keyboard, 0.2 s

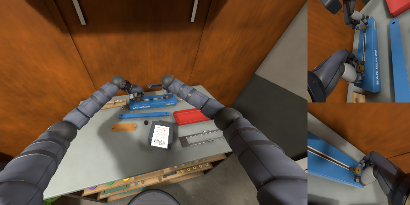R 95 475 581, 19 98 5, 0 -5 100, 18, tips 15 24 125, 15 70 125, 6 43 73, -10 40 65, -21 39 57. L -109 474 547, -9 98 18, -78 5 -62, 17, tips 15 -24 124, 15 -69 125, 7 -43 74, -10 -41 66, -22 -39 60. Base. Head 0 43. Camera 546, 0 68 73, 100 0 0

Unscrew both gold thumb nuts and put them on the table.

R> e4 x8 thumb 0 3 0 index 0 -2 0 L> e3 x7 thumb 0 -2 0 index 0 2 0
